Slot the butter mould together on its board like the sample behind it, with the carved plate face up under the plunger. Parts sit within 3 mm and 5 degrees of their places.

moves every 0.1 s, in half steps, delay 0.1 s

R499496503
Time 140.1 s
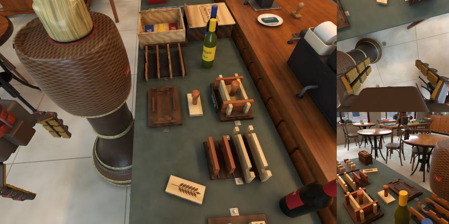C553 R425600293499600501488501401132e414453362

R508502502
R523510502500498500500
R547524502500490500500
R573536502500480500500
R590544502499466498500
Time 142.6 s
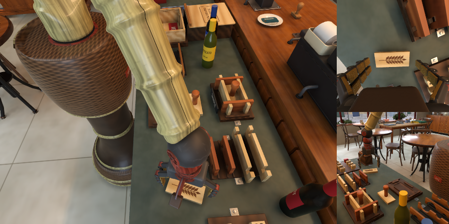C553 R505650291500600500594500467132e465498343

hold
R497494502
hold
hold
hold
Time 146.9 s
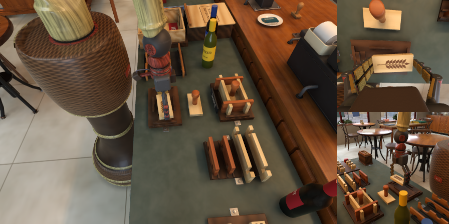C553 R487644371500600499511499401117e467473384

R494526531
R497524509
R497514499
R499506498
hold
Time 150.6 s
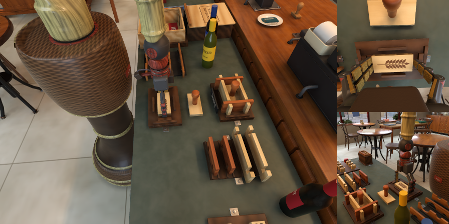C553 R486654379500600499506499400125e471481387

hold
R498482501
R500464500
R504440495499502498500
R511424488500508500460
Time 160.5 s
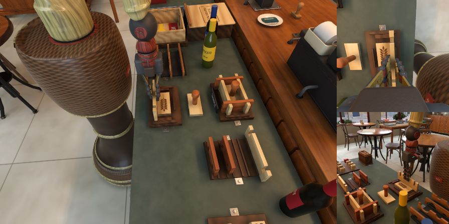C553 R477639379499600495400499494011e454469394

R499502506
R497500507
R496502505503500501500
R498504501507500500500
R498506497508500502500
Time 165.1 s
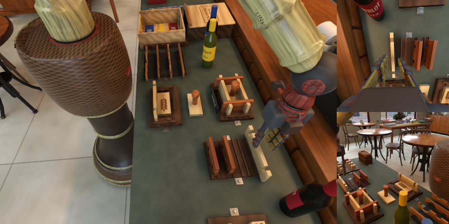C553 R566633319500600501400500494034e492503365

hold
R497498502
hold
hold
hold
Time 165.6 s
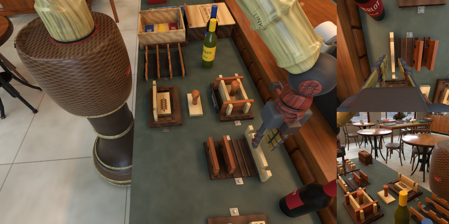C553 R566634319500600500400500494034e492504365

R498494504
hold
R498494504
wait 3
R498506501
R498520501
R497532502
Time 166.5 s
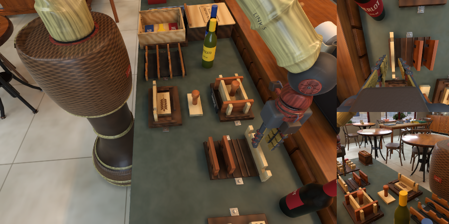C553 R566634319500600500400500494034e492504365

R498536501
R498532501
R497524502500500500466
R497512502
R498504501
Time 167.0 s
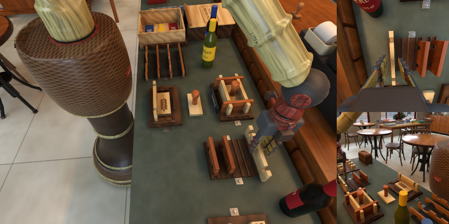C553 R566643319500600500400500494034e494510363

hold
R498498504
hold
hold
hold
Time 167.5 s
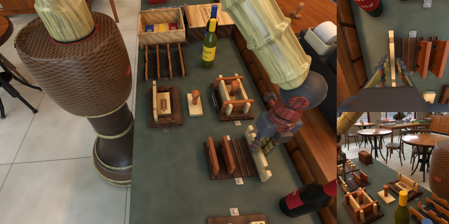C553 R566644319500600500400500494018e494511363

hold
R497480502
R495460503
R491430508
R479410519
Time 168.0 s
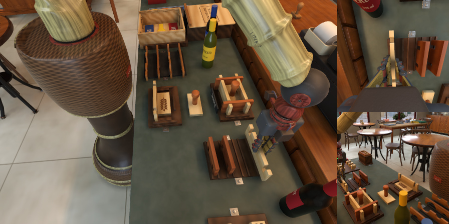C553 R566643319500600500400500494011e493508364

R459408537498500501500
R441422552498500501500
R425446564498500501500
R420464570
R415482574499500503500
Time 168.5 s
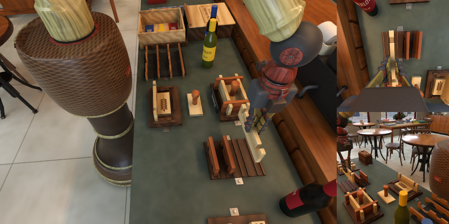C553 R554622329501600498400501494011e484485371

R415490574
R413498575499500503500
R413500575498500501500
R411502576
R411502576498500501500
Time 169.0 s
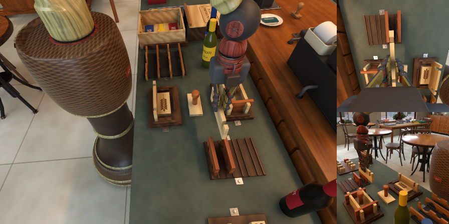C553 R532621348501600497400500494011e472470382

R413502575
R415502574
R413502572
R413508572498500501500
R420522568
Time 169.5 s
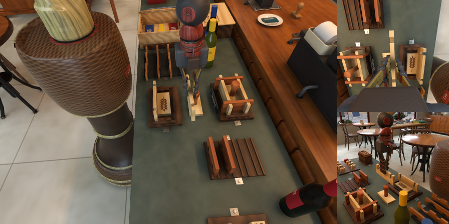C553 R509622367501600495400500493011e462461392

R429538559
R453550538
R476552518
R492540506
R496524501
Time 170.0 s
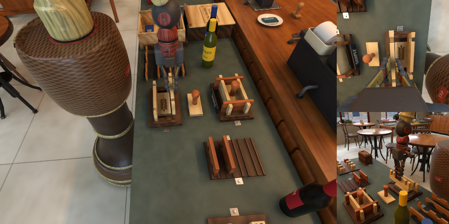C553 R495631380500600494400500493011e463465396

R497510499
R496504501
hold
hold
hold
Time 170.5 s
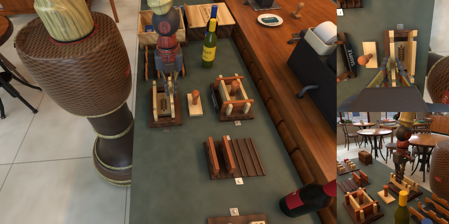C553 R494637380500600495400500494011e465468395

hold
hold
R499498498
hold
R499498498
hold
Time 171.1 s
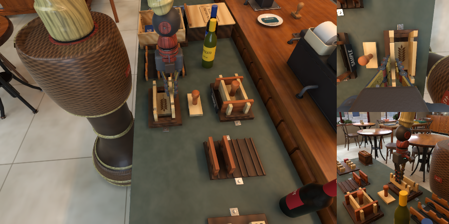C553 R495637380500600495400500493011e465468395

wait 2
R497498499
R497502499
R497506499
R497506499
R496506501
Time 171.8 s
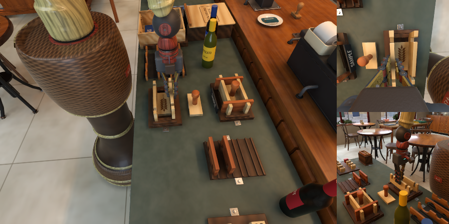C553 R494638379500600495400500493011e466469394

R497504502
R498504504
R499502506
R497500507
R498500504503500501500
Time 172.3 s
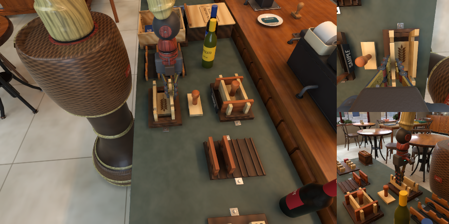C553 R494640380500600494400500494011e467471394

R498504501506500501500
R498506497508500502500
R498508494507500500500
R497506495
R498504497
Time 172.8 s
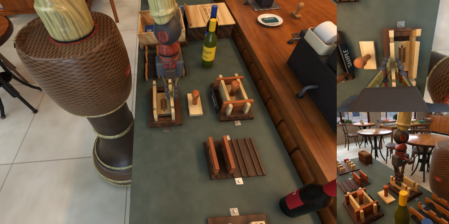C553 R494641380499600500400499493011e470471391

R497504499
hold
hold
R499502498500502500515
R499498498
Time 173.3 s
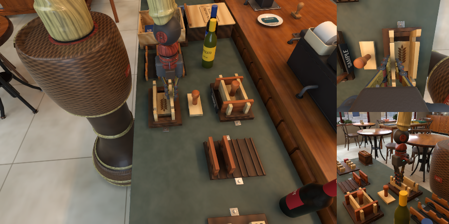C553 R494642380499600500400499493011e470471390

hold
hold
hold
hold
hold
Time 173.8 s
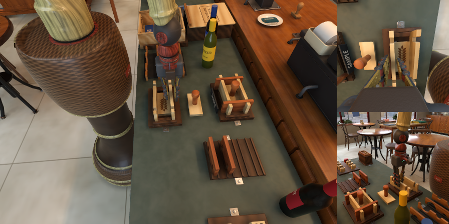C553 R494642379499600500400499494026e470471390

hold
R498480501
R499462498500500500508
R503448491
R509446477
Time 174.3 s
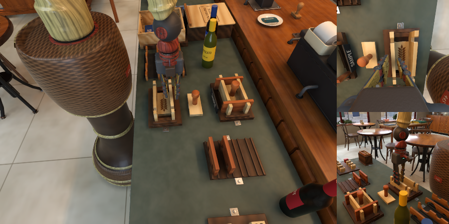C553 R494637379499600500400499494026e468468391

R528454448
R542470419
R553484402
R552490398
R552490398
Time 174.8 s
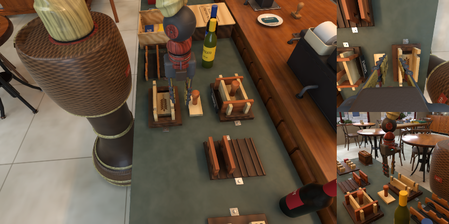C553 R504629361499600501400499494034e464465385

R552490401
R551490404
R553490402
R553490402496498498500
R551494404
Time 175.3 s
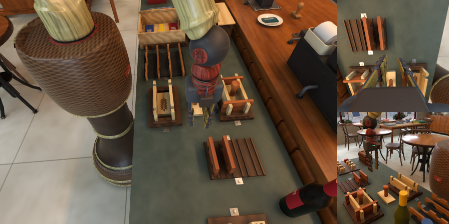C553 R518627335499600501400499494034e469472372

R546502414
R537514430
R523524458
R509528484
R500522500
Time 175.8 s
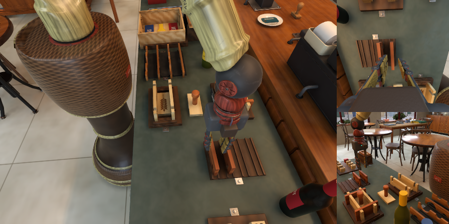C553 R528630316499600500400499493034e474483362

R498510504
R499502503
hold
hold
hold
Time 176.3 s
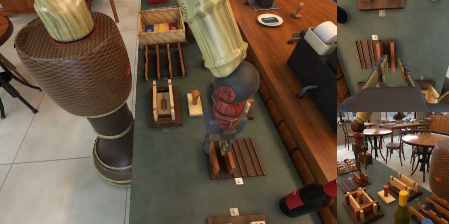C553 R528634316500600500400500493034e475486361

hold
hold
R496494505
hold
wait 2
R498508504
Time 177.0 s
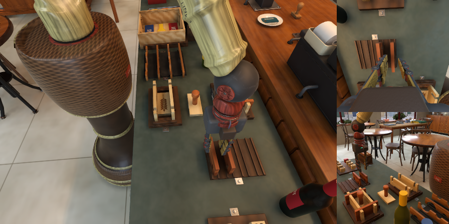C553 R528634316500600499400500493034e475485361

R497520507
R497532507
R498536504
R498532501
R498524501500502500466
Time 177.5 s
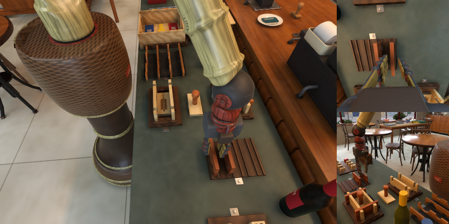C553 R528641317500600500400500493034e477490360

R498512501
R498506504
hold
hold
R497496502
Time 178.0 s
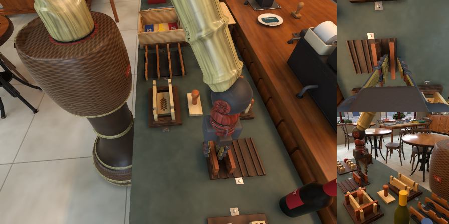C553 R528645317500600500400500494026e478493359

hold
hold
hold
R498482501
R498464504500498500500
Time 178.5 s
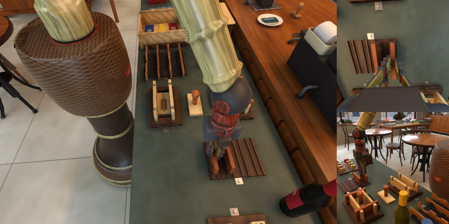C553 R528645317500600500400500494011e478493359

R491436516500492500500
R482420531500484500500
R469424554500472500500
R458442574500458500500
R454462583501450502500
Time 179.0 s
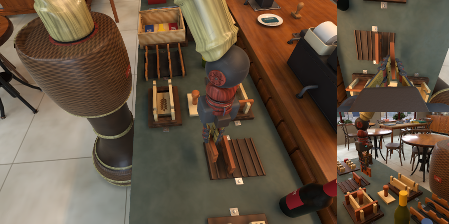C553 R524629325500600499402500479011e472480365

R453474584501446502500
R453484584501446502500
R451486585501444502500
R451486585501444502500
R451486588501444502500
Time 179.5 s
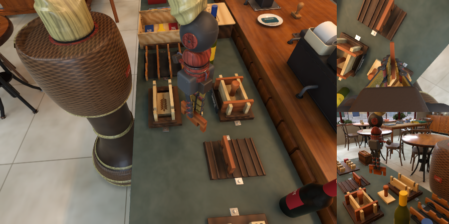C553 R513624344500600499421500439011e465467377

R451486585500446500500
R451486585500446500500
R451486585501446502500
R451486585501444502500
R449486586503444501500
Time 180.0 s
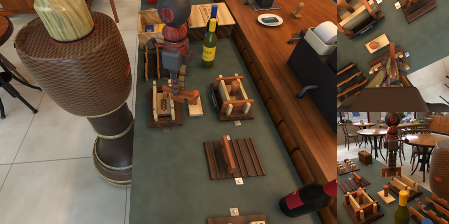C553 R499621369500600499465499406011e458459390

R451486588503448501500
R451492588501456502500
R452498583501466502500
R463512563503480501500
R476524540503492501500
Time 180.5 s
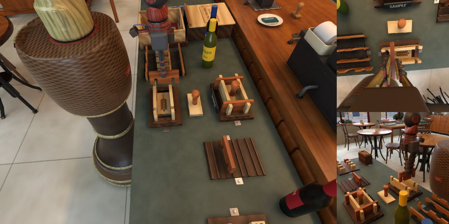C553 R487620391500600499505499400011e451453403

R488526518
R498520504
R497512499
R496506498
hold
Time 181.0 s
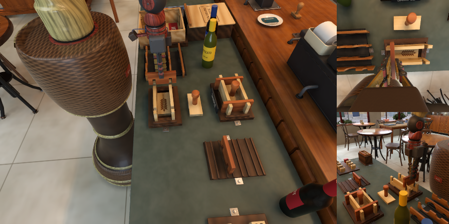C553 R485625395499600500506500400011e455456404

hold
hold
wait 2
R499498498
R498498497
R498498497
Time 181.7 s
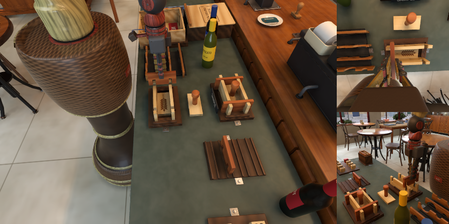C553 R485626395500600500506500400011e456457403

hold
hold
R497498499499500498500
hold
R494498499
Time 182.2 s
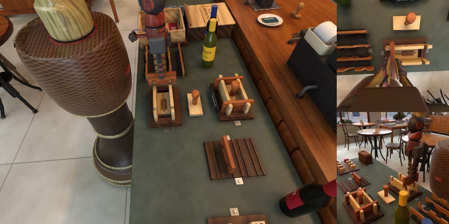C553 R485626394500600500506500400011e456457403

R494500499
R494504499
R497510499
R498516501
R498520501
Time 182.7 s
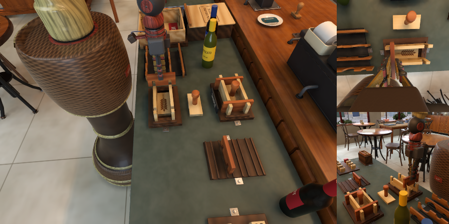C553 R484627394500600500506500400011e457458403

R498524501
R498524501
R498520501
R498514501
R498510501
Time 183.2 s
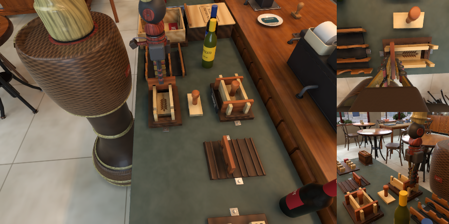C553 R484633395500600499506499400011e461462402

R498508501
R498506501
R498506501500498500500
R498508501
R497508499
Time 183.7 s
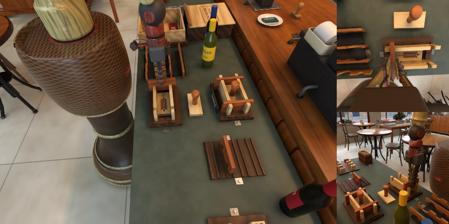C553 R484635395501600499507499400011e463464402

hold
hold
R499498498
hold
hold
